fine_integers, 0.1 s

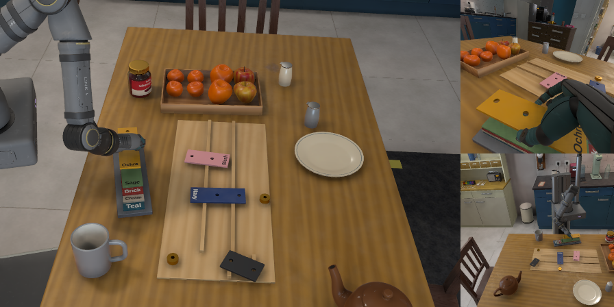R 400 -49 78, 4 60 -80, 100 -7 0, 31, tips 14 9 105, 13 68 105, 5 38 53. Base. Camera 308 -1205 1027, 23 73 -64, 96 -26 5
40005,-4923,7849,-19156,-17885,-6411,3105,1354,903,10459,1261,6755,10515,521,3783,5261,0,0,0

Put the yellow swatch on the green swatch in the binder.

39983,-4899,7321,-19174,-17939,-6374,1573,1540,3305,10052,1496,4503,10034,521,3785,5253,-9,11,0
